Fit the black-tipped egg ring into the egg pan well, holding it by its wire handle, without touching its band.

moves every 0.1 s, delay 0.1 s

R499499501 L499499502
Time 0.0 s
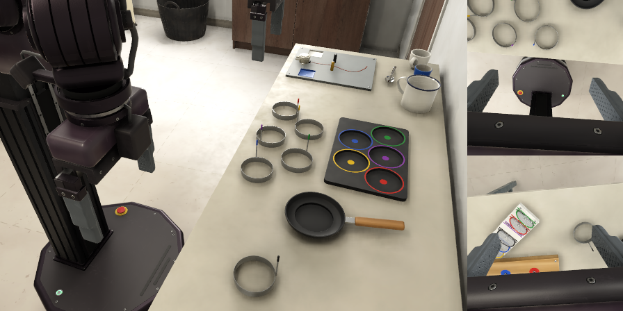C540 R465590332500600500533500594110e390506345 L514580421500600500467500406110e482509489

hold
R498499499 L499500501
R496498496500500499500
R494497492500501497500
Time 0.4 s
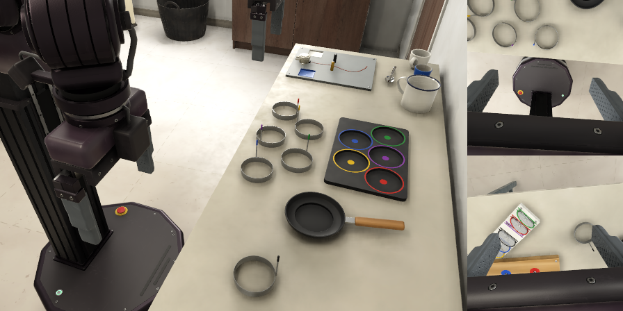C540 R465590332500600500533500594110e390506345 L514580421500600500467500406110e482509489

R491497488499501497500
R489498485499500497500
R488499483500500496500
R486500481501501495500
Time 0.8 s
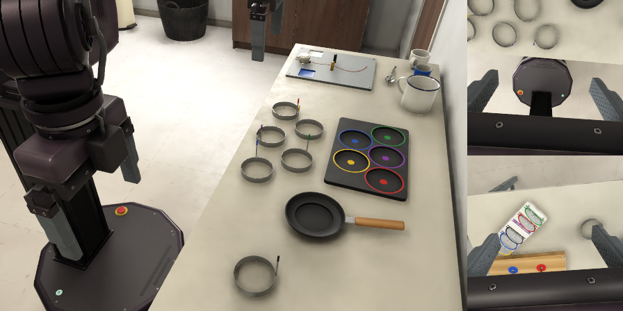C540 R461589325505600500534498594110e385508343 L514580421500600500467500406110e482509489

R484501481501500494500
R483504481500499494500
R483508482500499495500
R483512483501498495500
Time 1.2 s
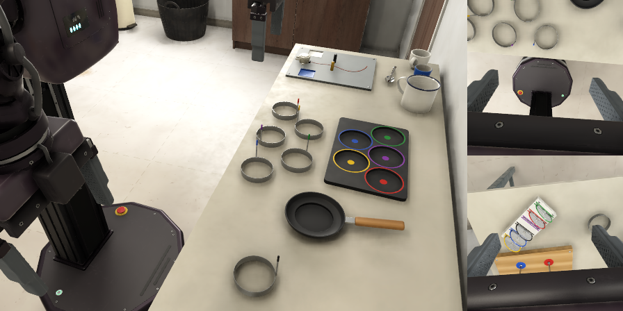C540 R453592315515599502533493594110e372517339 L514580421500600500467500406110e482509489

R485515486502497494500
R488519490502496494500e482528490
R491523495503494494500e486533489
R496527500503491494500e490535489
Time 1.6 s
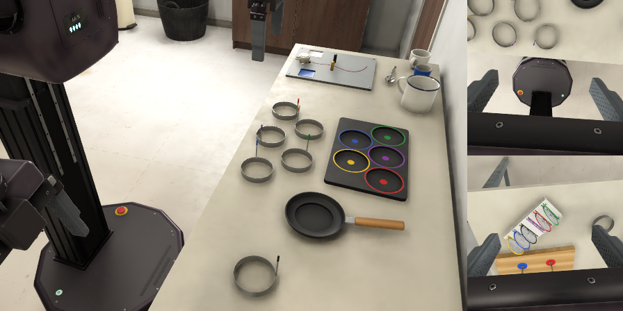C540 R448600310524597507525486596110e363529336 L514580421500600500467500406110e482509489

R501528504502490494500e494536489
R507529510502488494500e499537489
R513530516501486494500e505538489
R519529521500484494500e511539489
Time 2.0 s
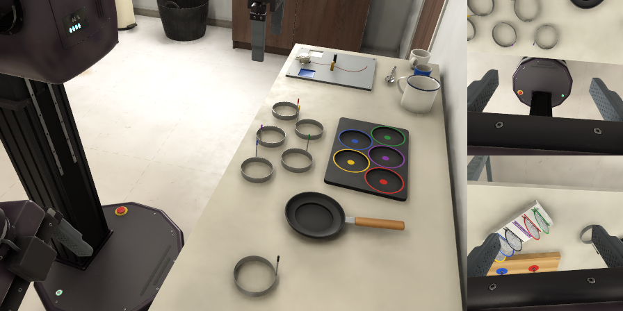C540 R451614313531594516505482598110e361545331 L514580421500600500467500406110e482509489

R525526525500481494500e518536489
R529523529499480495500
R532519532497479495500e527531491
R534515534495477494500e531525492 Le500500497
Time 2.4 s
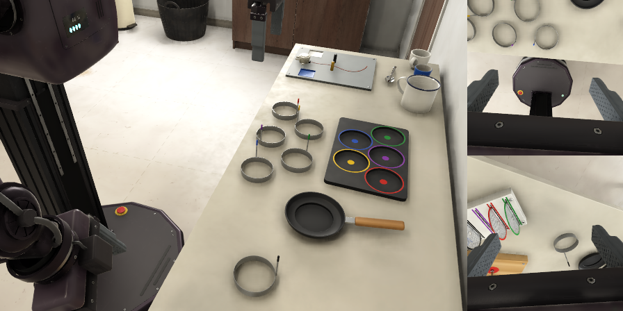C540 R464625325532592524474484595110e370559327 L514580421500600500467500406110e482509489

R535510534494475494500e535518493
R535505534492475495500e538513495
R533502533490476496500e539508497
R531499531489475496500e538503499
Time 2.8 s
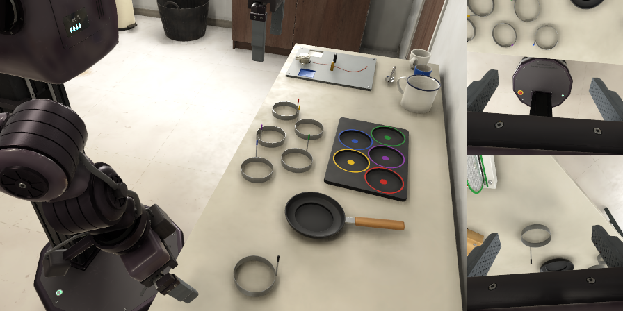C540 R480628340529592525439498579110e386565325 L514580421500600500467500406110e482509489

R529497528488476496500e539497500
R526494524487477496500e535494502
R524492521486478496500e535489503
R521491517486479497500e533486504
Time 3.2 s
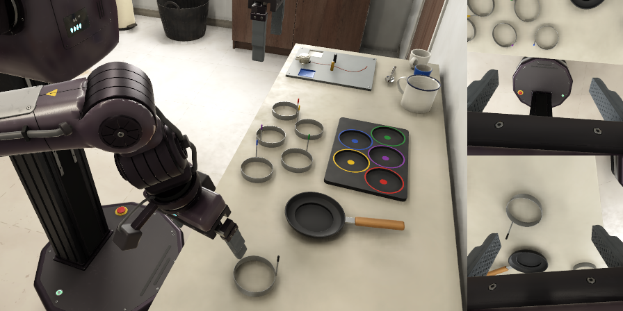C540 R492627350527595517415515551110e401561326 L514580421500600500467500406110e482509489

R519489513486481498500e530485506
R516489510486483498500e526485507 L499499502
R514489508486484498500e523485507
R512489506487486499500e520484507
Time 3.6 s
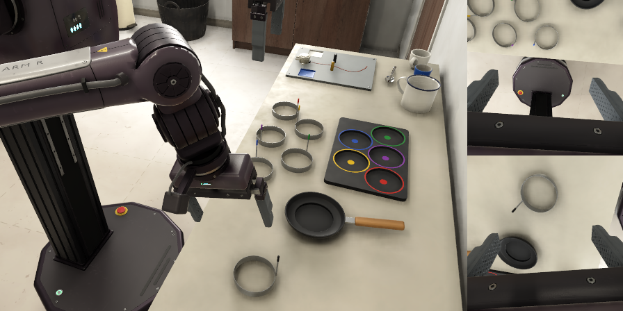C540 R500622354527596504406526521110e412555328 L514580421500600500467500406110e482509489

R511489503489489499500e517485507
R509490502490490499500e515487507
R506491501491492499500e512489506
R504492500493494500500e509490505
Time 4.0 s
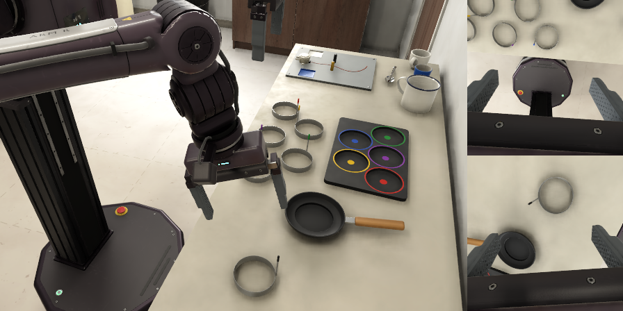C540 R504618355528596493404529501110e418548331 L514580421500600500467500406110e482509489

R503494501495496500500e509493505
R502496501497498500500
R500498501498499500500
hold
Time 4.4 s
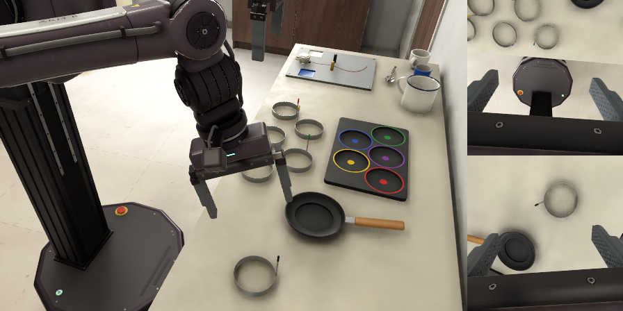C540 R506617355528595489404528496110e419546332 L514580421500600500467500406110e482509489

hold
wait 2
R499498503
hold
hold
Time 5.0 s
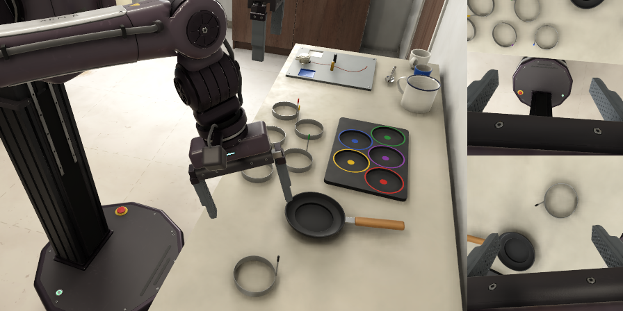C540 R505616355529595489404528496110e420546332 L514580421500600500467500406110e482509489

hold
R506508498502500505460e514494508
R514517495505501510460e531489518
R521526493506501514460e543489528
R523533492506501515500e551495537
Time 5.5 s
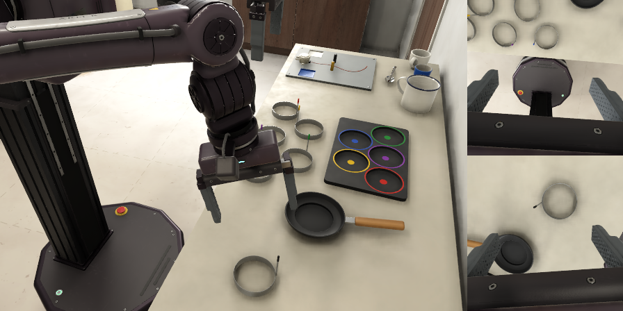C540 R508620354521597492402521497110e425544335 L514580421500600500467500406110e482509489

R520538492505501512500e546509536
R514540494503500508460
R505539497501500504460
R500534500500500501460
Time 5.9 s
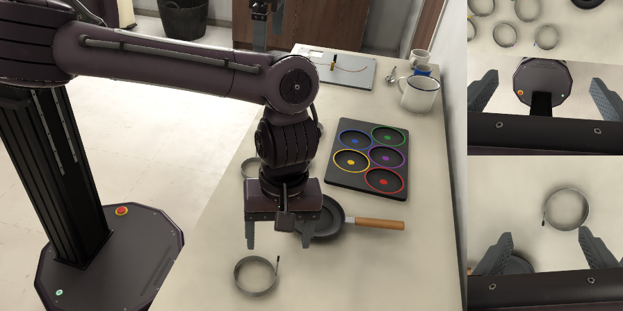C540 R518637350501600500400501499071e444546350 L514580421500600500467500406110e482509489

R498526501500500500469
R499517501
R499508501
R499502501
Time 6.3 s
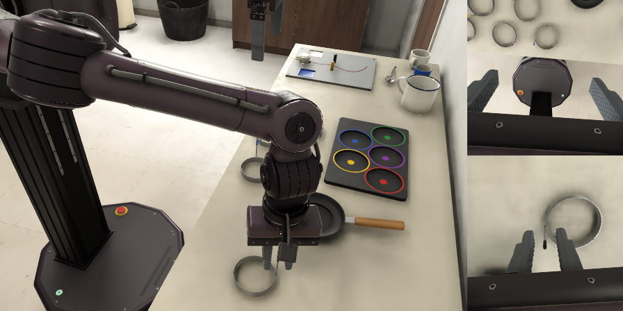C540 R518650350500600501400500499026e448554353 L514580421500600500467500406110e482509489

hold
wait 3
R498499501500500500474
hold
hold
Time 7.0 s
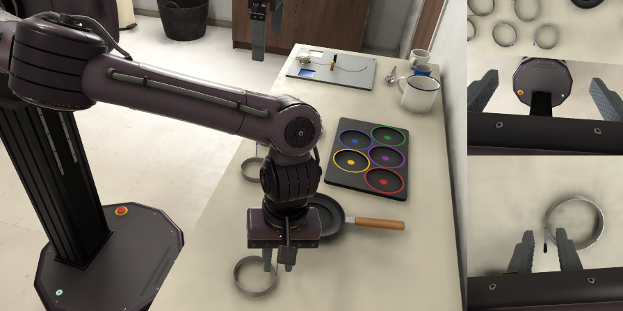C540 R518650350500600500400500499026e447554352 L514580421500600500467500406110e482509489

R499499502
hold
hold
R499494502 L500499505
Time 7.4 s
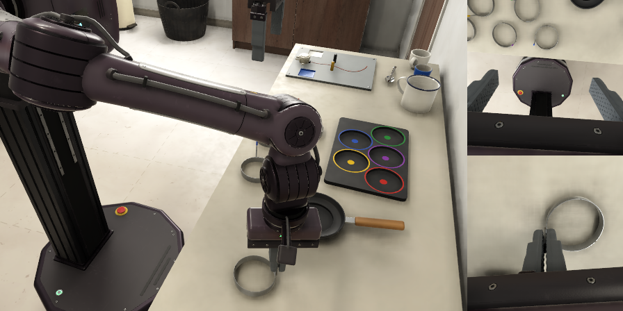C540 R518650350500600500400500499003e447554352 L514580421500600500467500406110e482509489

R500486503500498500500 L503498512e498496506
R502481507500494500500 L506497522e495490514
R503482512499488500500 L509496532e493487521
R505484516499484500500 L511496538e491487523
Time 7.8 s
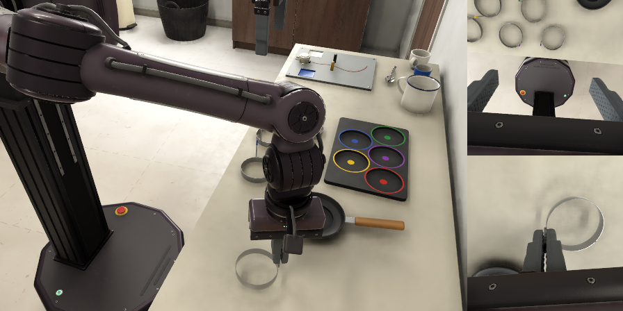C540 R519644352500600500401500489003e448550353 L517579429500600500467500406110e480505496

R507486517500483500500 L513496539e493491523
R509487518500483500500 L511496533e497497518
R509490519500483500500 L507497524e500500512
R510492521500482500500 L504498514e501500506
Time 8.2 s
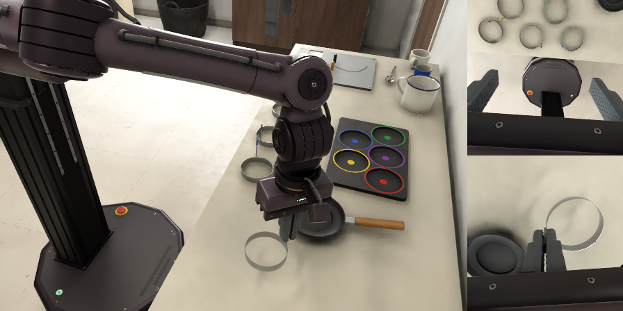C540 R523639360500600500407500463003e451547359 L522578443500600500467500406110e477502506

R511493522500482500500 L501499506e501500500
R511495522500483499500
R511497522500483499500
R511497523500483500500
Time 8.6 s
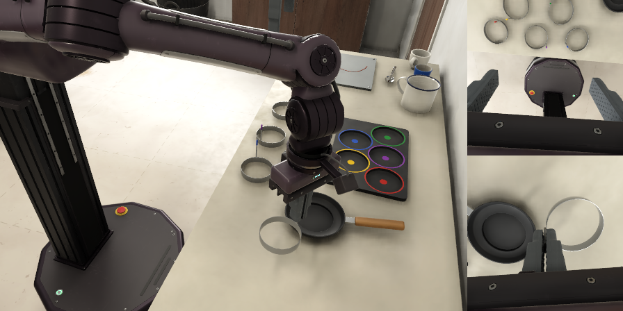C540 R529637370500600500421500439003e456545367 L522578445500600500467500406110e477502507

R511499523500483500500
R511500522500483500500
R511501521500483500500
R510502521500483499500
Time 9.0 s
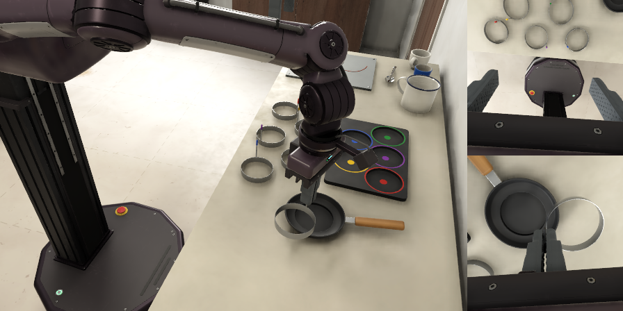C540 R534637378500600500437500422003e460546375 L522578445500600500467500406110e477502507

R508503520499483499500
R507503518499483499500e507516526
R505504516500483500500e506516525
R503505514500483500500e503512521
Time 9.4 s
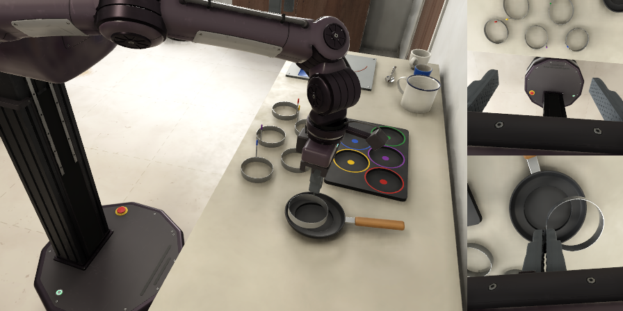C540 R539638387501600500460500409003e463550386 L522578445500600500467500406110e477502507

R502504512500483500500e503507516
R500505510500483500500
R498505507500483500500
R496505505500485499500
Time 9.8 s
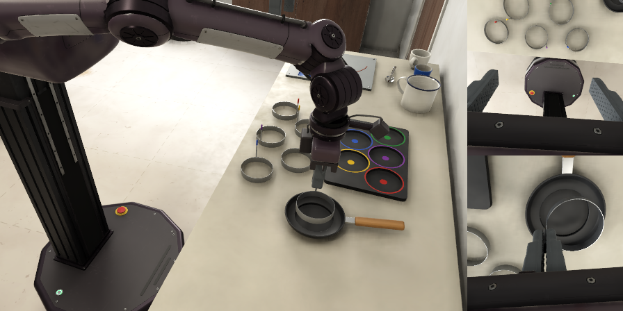C540 R541641393500600499489499401003e464552392 L522578445500600500467500406110e477502507

R495503502500488499500
R495501500501493500500
R496499500501497500500
R497499500
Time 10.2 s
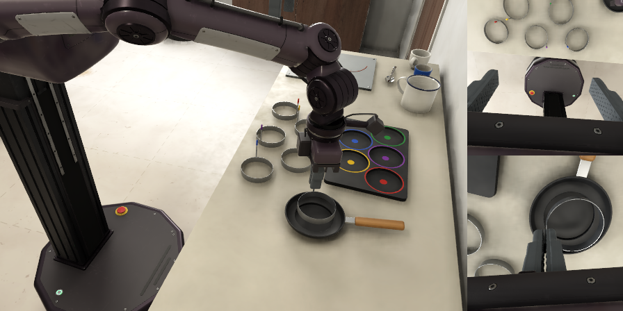C540 R540642393501600500501500400003e464550390 L522578445500600500467500406110e477502507

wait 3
L498499500
R496500498 L497499500
hold
hold
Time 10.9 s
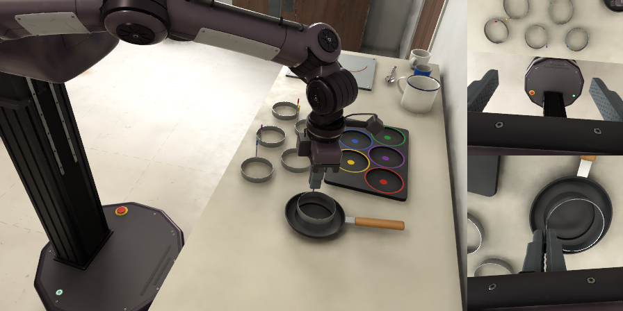C540 R540643393501600500501500400003e463550390 L522578445500600500467500406110e477502507

L498499500
hold
hold
R497501500
R497503501
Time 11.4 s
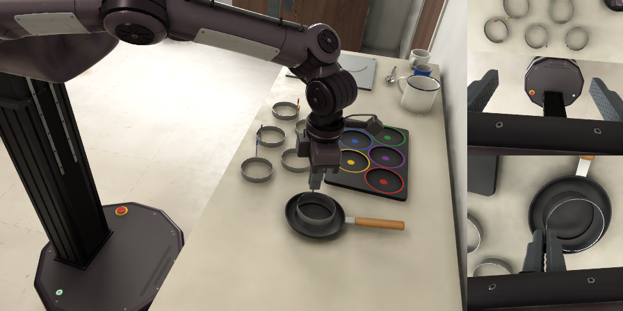C540 R539643393501600500501500400003e463550390 L522578445500600500467500406110e477502507

R498504501
R499504501499500500500
R498505501
R497505501
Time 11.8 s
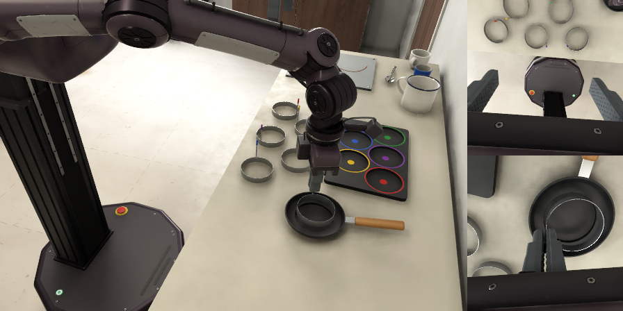C540 R540645394500600499501499400003e464552391 L522578445500600500467500406110e477502507

R498504500
R498504500
R497505500
R497505499
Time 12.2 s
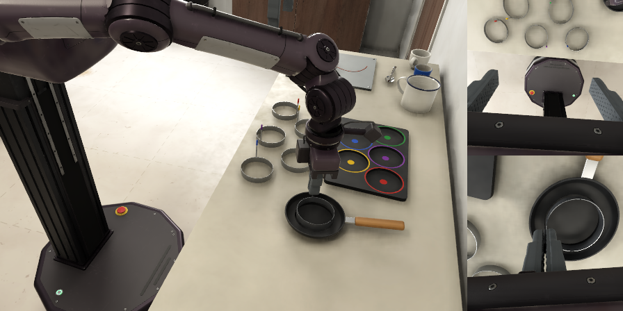C540 R540648394500600499501499400003e464554392 L522578445500600500467500406110e477502507

R497505499
R497503500
hold
hold
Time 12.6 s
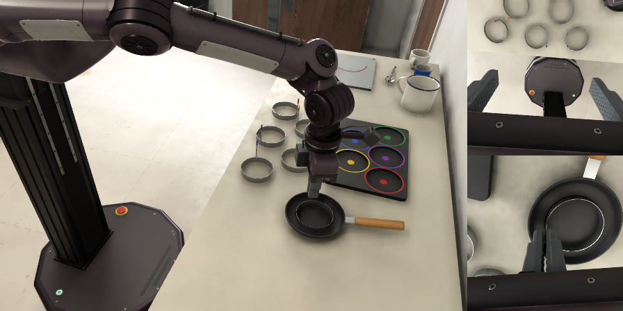C540 R540649394500600499501499400003e464555392 L522578445500600500467500406110e477502507

R498499500500500500533
hold
R497499500
hold
hold
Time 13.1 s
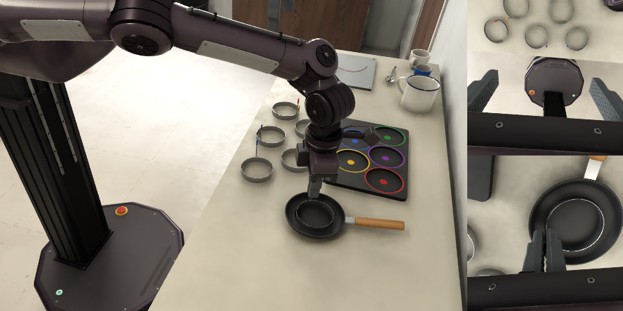C540 R540649394500600499501499400008e464556392 L522578445500600500467500406110e477502507

hold
hold
hold
R497496500
R497484499
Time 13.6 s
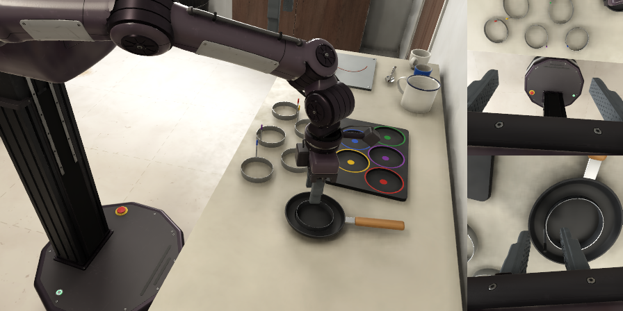C540 R540649394500600499501499400036e464555392 L522578445500600500467500406110e477502507

R497471499
R497460500
R497455500
R497458499
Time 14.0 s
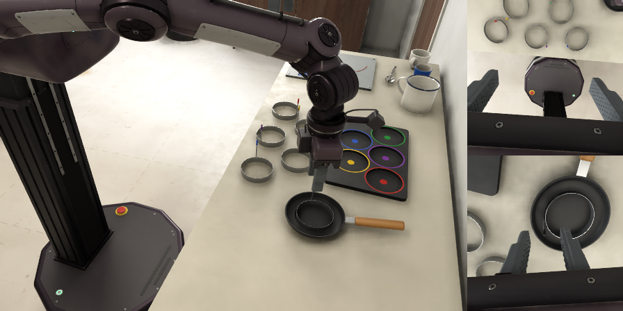C540 R540638394500600499501499400036e463548391 L522578445500600500467500406110e477502507

R497468500e499491505
R497483500
hold
hold
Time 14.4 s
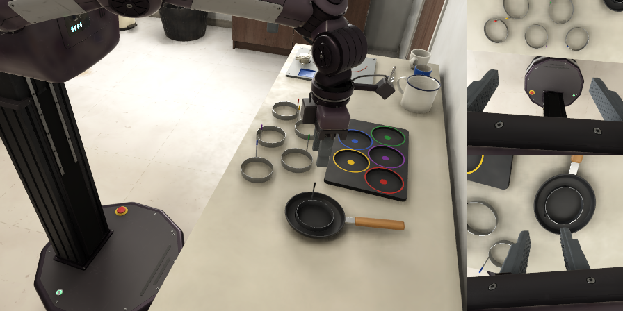C540 R540624394500600499501499400036e462541391 L522578445500600500467500406110e477502507

hold
hold
hold
hold
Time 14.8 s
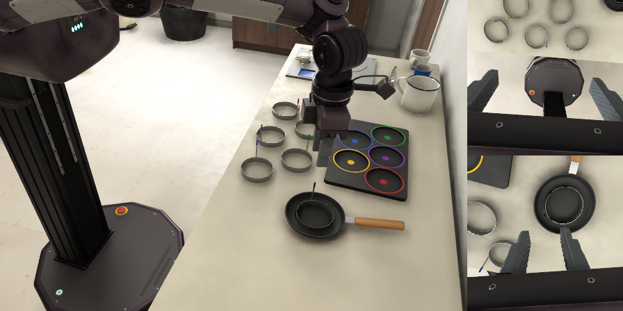C540 R540624394500600499501499400036e462541391 L522578445500600500467500406110e477502507

hold
hold
hold
hold
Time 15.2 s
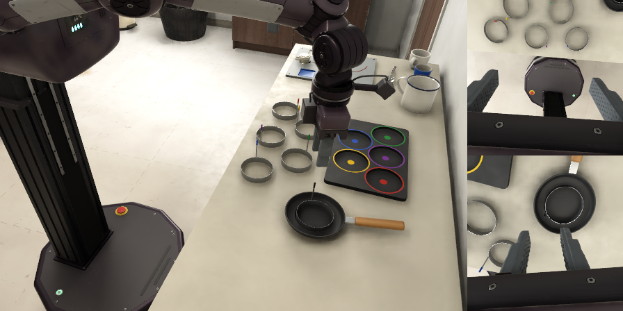C540 R540624394500600499501499400036e462541391 L522578445500600500467500406110e477502507

done
